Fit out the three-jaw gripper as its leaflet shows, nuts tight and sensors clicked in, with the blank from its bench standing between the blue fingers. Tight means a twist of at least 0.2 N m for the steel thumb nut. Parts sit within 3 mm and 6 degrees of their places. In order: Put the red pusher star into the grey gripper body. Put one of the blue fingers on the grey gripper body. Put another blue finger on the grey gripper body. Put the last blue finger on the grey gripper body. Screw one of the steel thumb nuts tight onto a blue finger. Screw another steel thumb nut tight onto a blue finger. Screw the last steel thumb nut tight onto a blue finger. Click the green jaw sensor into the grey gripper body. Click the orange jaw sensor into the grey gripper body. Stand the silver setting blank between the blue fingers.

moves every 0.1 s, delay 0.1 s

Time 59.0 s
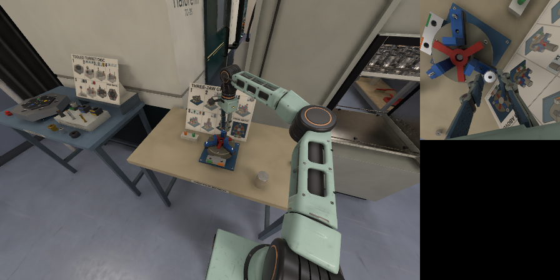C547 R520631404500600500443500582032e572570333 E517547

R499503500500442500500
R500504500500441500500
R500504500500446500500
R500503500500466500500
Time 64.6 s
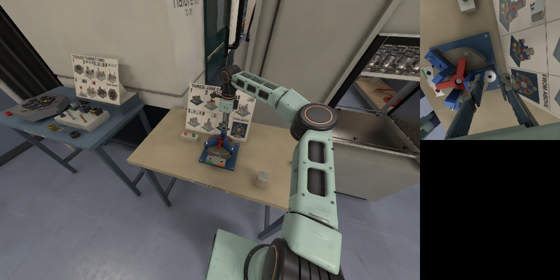C547 R520632404500600500518500598031e572568333 E517547

R500500500500441500500e501509502
R500500500500442500500
R500501500500441500500
R500501500500441500500
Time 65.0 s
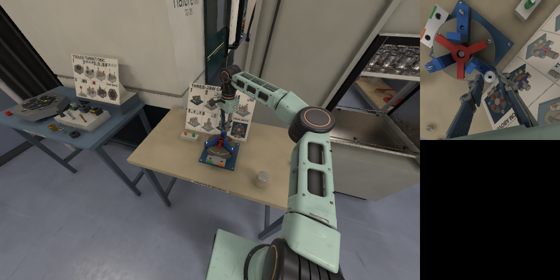C547 R520632404500600500434500576031e572571333 E517547

R500503500500441500500
R500504500500441500500e501509502
R500505500500445500500e501510502
R500503500500467500500
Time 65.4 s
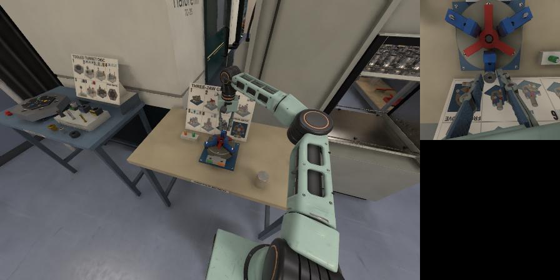C547 R520633404500600500400500496031e572573334 E517547

R500501500500489500500
R500500500500498500500
hold
hold
